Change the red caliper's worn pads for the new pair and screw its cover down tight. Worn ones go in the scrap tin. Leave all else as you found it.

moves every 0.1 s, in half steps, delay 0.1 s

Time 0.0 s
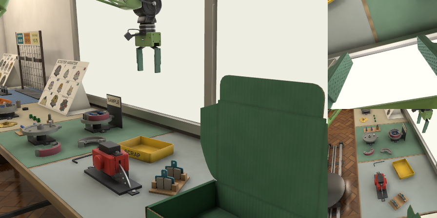C512 R484532586500600500437500578104e389450522

hold
B500502498
B500508491
B500517483
B500526474
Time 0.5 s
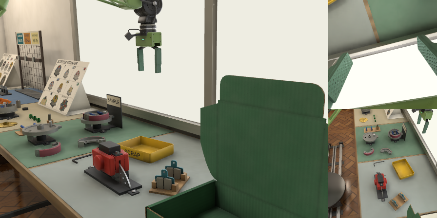C512 R485532584500600500439500579104e389450522

B499533466
B497540458
B496546451
B495552445
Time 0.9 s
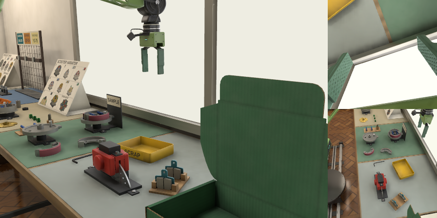C512 R489532572500600500448500585104e387450521

B492555441
B488558437
B485559433
B482559431
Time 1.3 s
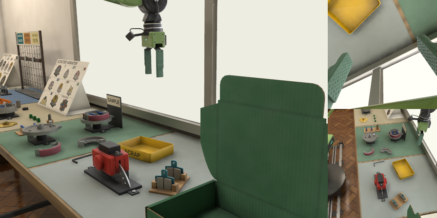C512 R490532549500600500464500593104e382450518

B480557431
B477555431
B475551432
B475546435
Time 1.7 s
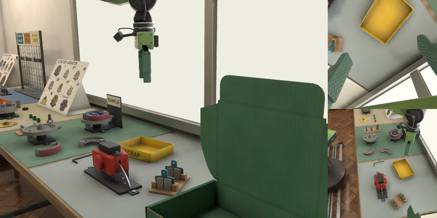C512 R483532519500600500484500599104e371450512

B475541439
B476535444
B477530449
B480524456
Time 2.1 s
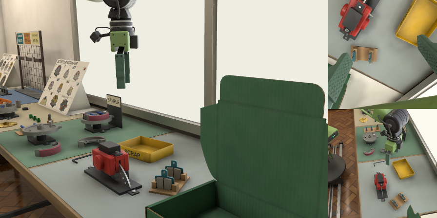C512 R469532490500600500502500600104e357450503

B483519463
B487514471
B490510479
B494506487
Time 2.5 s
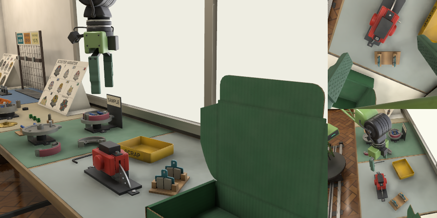C512 R459532472500600500513500599104e348450497

hold
hold
hold
hold
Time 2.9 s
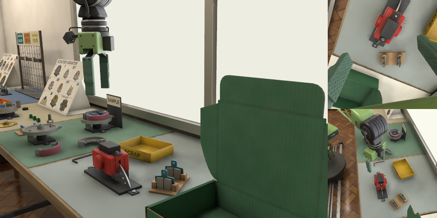C512 R457532470500600500514500599104e346450496

R497510510505506498500
R492520523513516498500
R484536541525530496500
R477552561536544497487
R474562570542556498500
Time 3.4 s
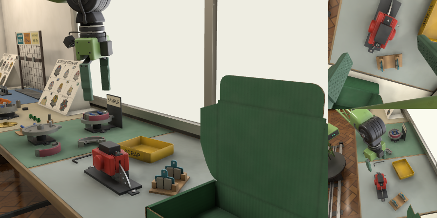C512 R455537475502599510526490596104e344448495

R475566578544564499470
R471568580545572505500
R471572580547578510474
R474576579546582517500
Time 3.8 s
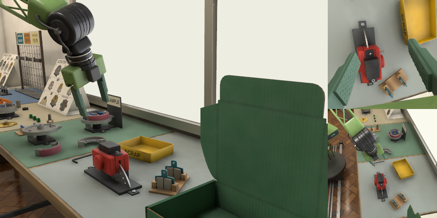C512 R450550491513592537565464567073e339445494

R472572578544586520473
R471572576539588524500
R470574570537588528485
R472574567533586530500
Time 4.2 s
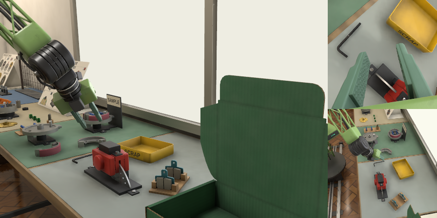C512 R444566508530581551593464502039e338443497

R474570559528582532500
R477562549523570529500
R480556539517556523500
R488540525510536515500
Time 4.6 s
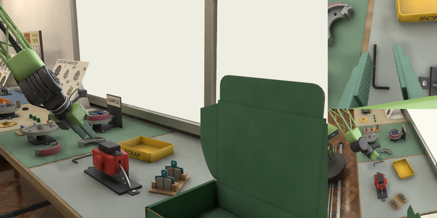C512 R439580520541578547584488447032e339443504

R493522512505518507500
R498508503503506504500
hold
R500500500
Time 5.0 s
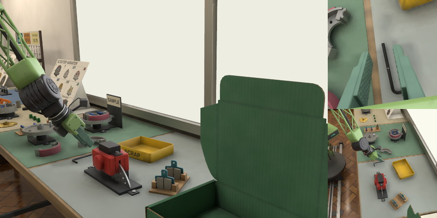C512 R437587524544579542569500428032e341444507

hold
R500502500500500500497
R500506500
R500514500500500500488
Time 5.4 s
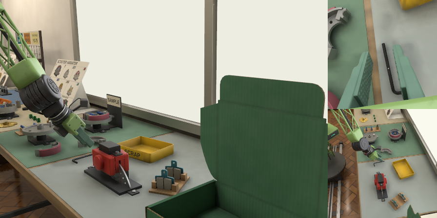C512 R437588524544579543569500428029e341444507

R500526500
R502536501500500500492
R502538501
R502532501
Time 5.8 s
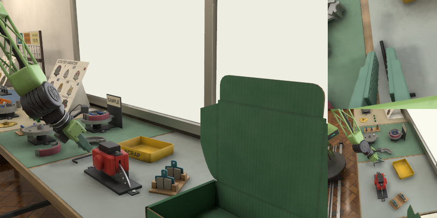C512 R437594524544579543569500428014e345447506

R500520500
R500512500
hold
hold
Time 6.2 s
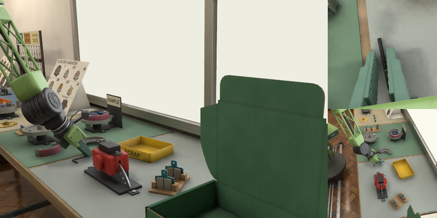C512 R437597524544579543569500428014e348450506

R500504500500498500493
R500504500500498500493
R500504500500500500486
hold
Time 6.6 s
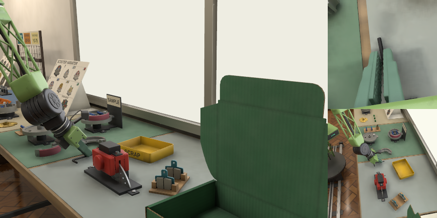C512 R437598524544579543570500428005e348450506

hold
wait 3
R500494500
R501486498
R502474497497496496500
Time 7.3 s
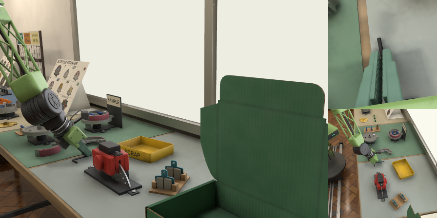C512 R437597524544579543570500428004e348450506

R506464494495488493500
R510454487491474483500
R515448477485458473500
R520446468479444463500
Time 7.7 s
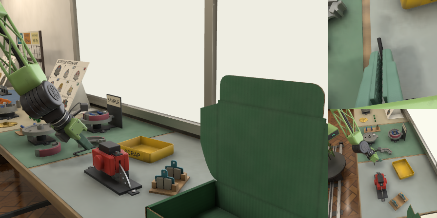C512 R438590523545578544576493436004e344446505

R523448463477434455500
R524450461475432451500
R525454459473432450500
R526458457471432449500
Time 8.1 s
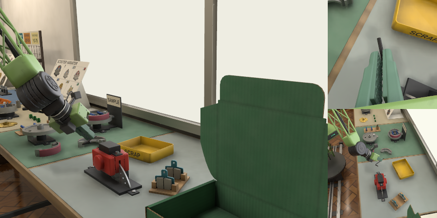C512 R443579515546572553589458479004e341445498

R526462453472434448500
R528466449471434445500
R531470449471434445500
R532474447471436445500
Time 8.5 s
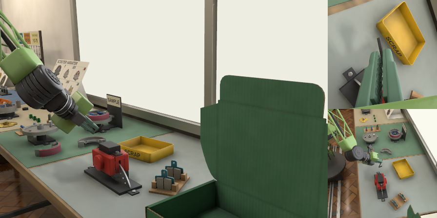C512 R448570505544566560562429532004e341447490

R529476448471438445500
R529476448471438445500
R531474444471436442500
R530476443472436440500
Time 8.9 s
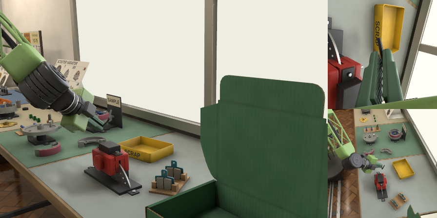C512 R455564494540563567507425566004e345452482

R529482445473438441500
R530490446473440441500
R532500442472438439500
R531508441473438441500
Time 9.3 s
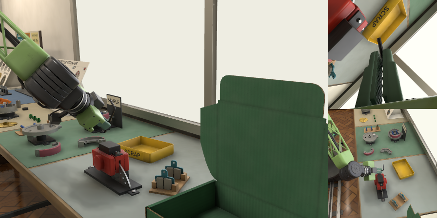C512 R461560483535561571452446570004e349460474

R530516446476442445500
R523520455482456455500
R515520469488470468500
R509516484494482483500
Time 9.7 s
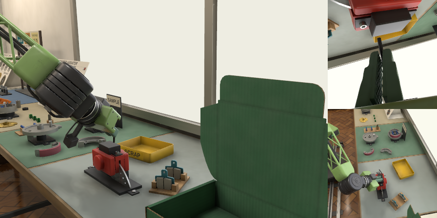C512 R467563470528561574410491542004e356471466

R506514494497492494500
R501510498499498497500
hold
R500500500
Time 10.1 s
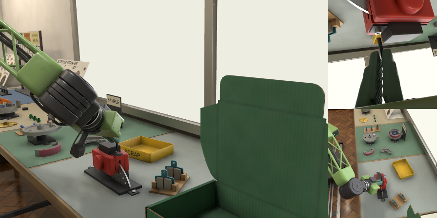C512 R469566467527561574406500534004e358475464

hold
hold
hold
R500502500
hold
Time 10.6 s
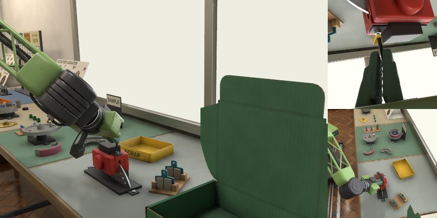C512 R469566467527561574406500534004e358475464

R500504500
R501504503497502501500
R501504503
R499504502
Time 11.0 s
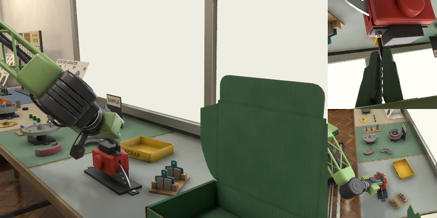C512 R469567468528562573406500535004e358475464

R501506498
R501506498
R500506500
hold
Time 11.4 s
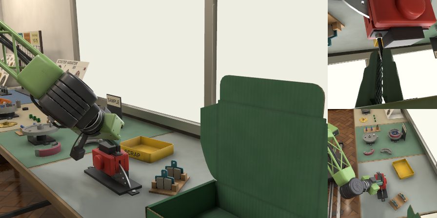C512 R469568468528562573406500535004e358475464

hold
R500500500
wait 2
R500500500500500500520
hold
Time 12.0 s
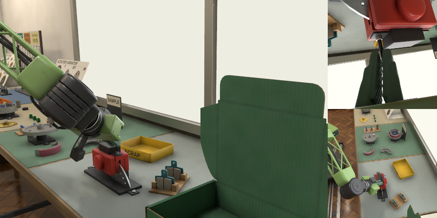C512 R469569468528562573406500535005e358475464

hold
hold
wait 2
R498496495
R495490488499502502500
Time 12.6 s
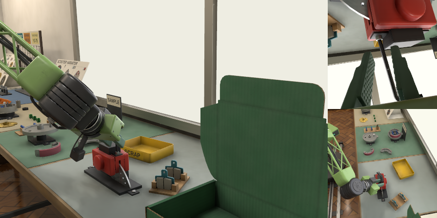C512 R469569468528562573406500535026e358475464

R492480482498504508500
R488474480496508519500
R487470481494518531500
R488468484488526542500
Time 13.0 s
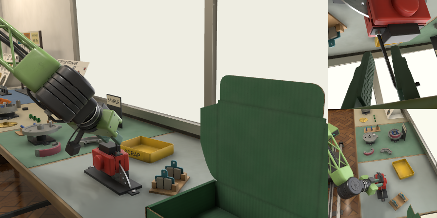C512 R467565464526565571408494538026e357473463

R490466490484532548500
R491468492481538551500
R490468494478544547500
R488466493476548544500
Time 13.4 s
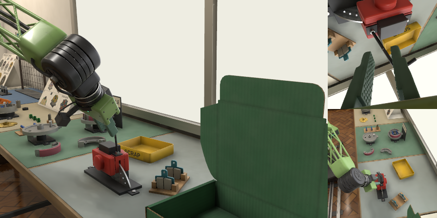C512 R465558462516579559426471560026e355469468

R491466492475550541500
R494468494473552535500
R498478499473554528500
R501482507471556523500
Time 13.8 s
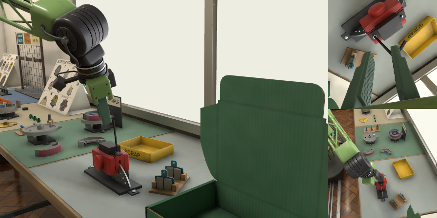C512 R463551460508592538464467587026e353463476

R506492515469558519500
R512500520470558513500
R512504523473554508500
R512502520476548502500
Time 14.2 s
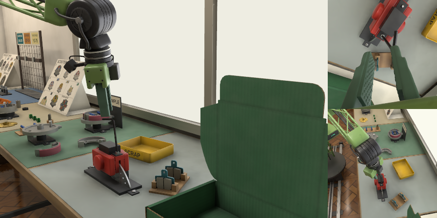C512 R464549463506599514508486599026e352459486

R508502514481536501500
R504502509488522500500
R503502504496510500500
R501500503
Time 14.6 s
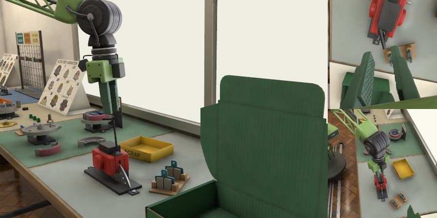C512 R466549466506600498535499594026e353457493

hold
hold
R499506502498502499500
R499514502497506501496
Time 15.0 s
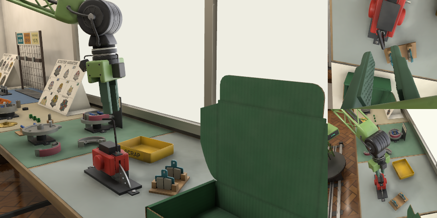C512 R466549466507600498536500593026e353457494

R499526502499508502500
R500538500500510500492
R500542500
R500540500
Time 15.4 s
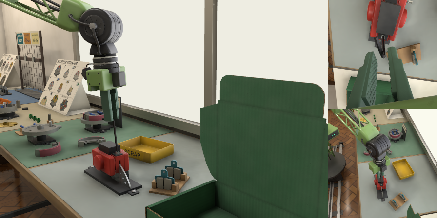C512 R466556467506600496542501591018e354458494

R501534498
R501522498
R500510500
R500504500499500502497
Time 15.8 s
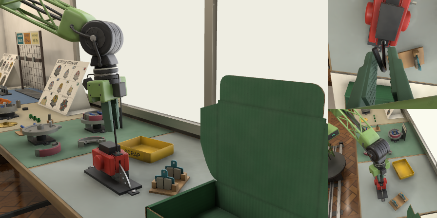C512 R466562466506600496542501591018e356460494

hold
R502500501500500500482
hold
hold
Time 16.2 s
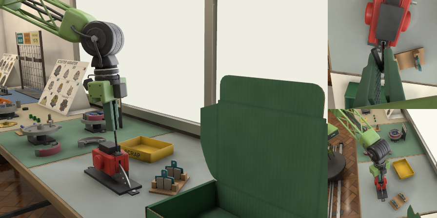C512 R466562466506600496542501591005e356460494

hold
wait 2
R501500498503500504500
R502500497505500507500
R504502497507498508500
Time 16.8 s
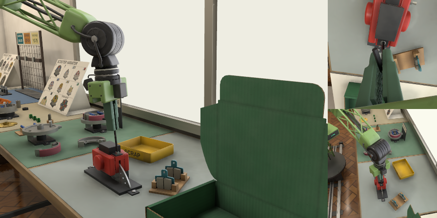C512 R466562466505600497541501591004e357461493

R504502497507492508500
R504502497503472506500
R502502497501448503500
R500502496500434500500
